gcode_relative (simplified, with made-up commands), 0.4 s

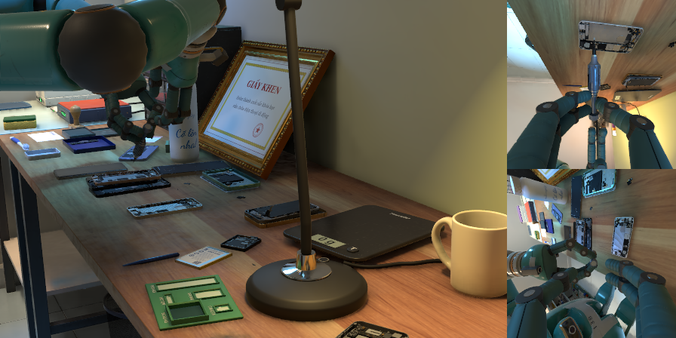R 451 -127 210, -6 71 -71, 7 -70 -71, 40, tips 0 -29 146, 12 28 146, -12 28 146. L 433 -65 153, 6 -70 -71, 100 6 3, 4, tips 0 13 145, 12 -8 146, -12 -7 146. Base. Camera 71 -1256 391, 43 87 -25, 89 -45 -2

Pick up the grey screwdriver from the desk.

T1 G91 G1 X-0.3 Y12.1 Z-11.7 A0.0 B0.0 C0.0 S40.0
T2 G91 G1 X0.0 Y0.0 Z0.0 A0.0 B0.0 C0.0 S0.0
